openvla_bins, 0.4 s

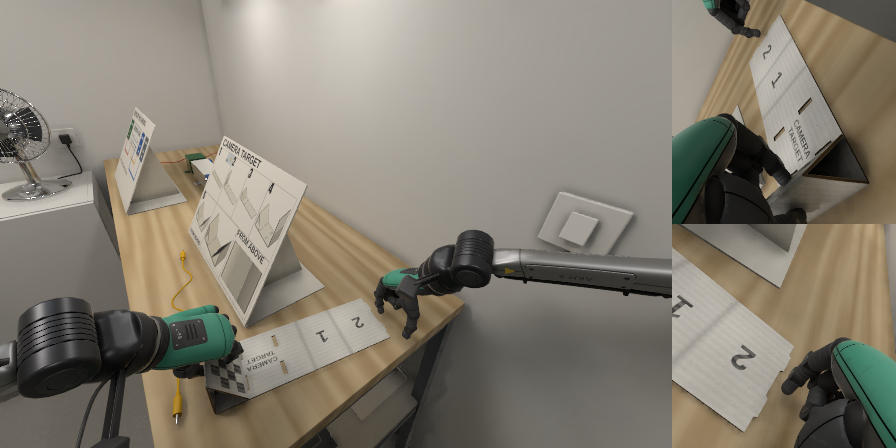R 111 185 538, -5 90 43, -53 -39 75, 37, tips 15 11 124, 15 83 125, 6 44 74, -10 41 66, -22 39 60. L -188 217 427, -21 65 73, -85 25 -46, 10, tips 15 -30 124, 15 -66 125, 6 -45 62, -11 -43 56, -22 -42 51. Base. Camera 455, 3 -86 -51

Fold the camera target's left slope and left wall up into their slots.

127 134 132 128 128 128 98 128 128 128 128 128 128 128 128 128 128 128 128 128 128 128 128 128 128 128 128 128 0 128 128 128 128 128 128 128 128 128 128 128 128 128 128 128 128 128 128
